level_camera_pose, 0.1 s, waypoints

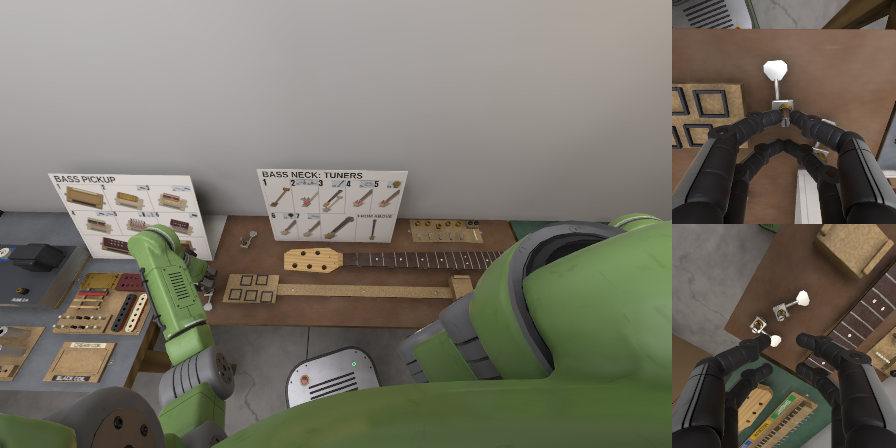R 572 649 227, 0 100 0, -58 -1 81, 25, tips 18 -21 146, 18 21 147, -18 21 147, -18 -21 147. L -406 735 256, 0 100 0, -100 0 4, 6, tips 18 12 145, 18 -10 145, -18 -5 146, -18 5 146. Base. Head -16 57. Camera 781, 0 84 54, 100 0 0
R643662307500600500442499581025t500500500i500500500m500500500r500500500 L398684314500600500400500504006t500500500i500500500m500500500r500500500 B500500500 E500500

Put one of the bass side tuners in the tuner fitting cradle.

Rt500500501i500501500m500501500r500499500 L398680314500600500400500503000t500493497i500509496m500513494r500487494 B501500500
